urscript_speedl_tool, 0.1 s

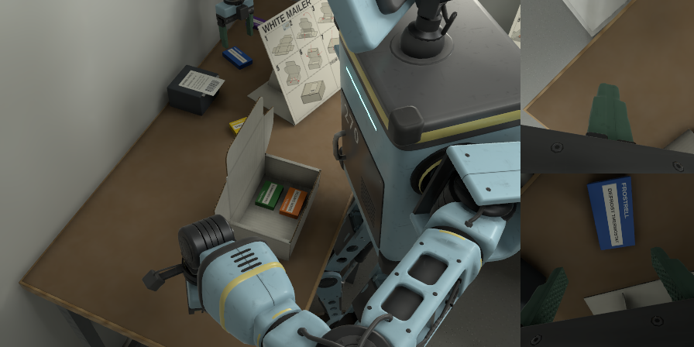R -62 909 1329, 6 99 -9, 74 1 68, 91. L -113 867 416, -17 99 -3, -19 0 98, 0. Base. Camera 1015, 1 76 65, 100 -1 0

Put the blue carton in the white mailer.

speedl(in_tool([-0.001, 0.013, 0.004, 0.00, 0.00, 0.00]), a=5) # right
rq_move(44) # right
speedl(in_tool([0.000, 0.000, 0.000, 0.00, 0.00, 0.00]), a=5) # left
rq_move(254) # left
set_base([0.000, 0.000, 0.00])
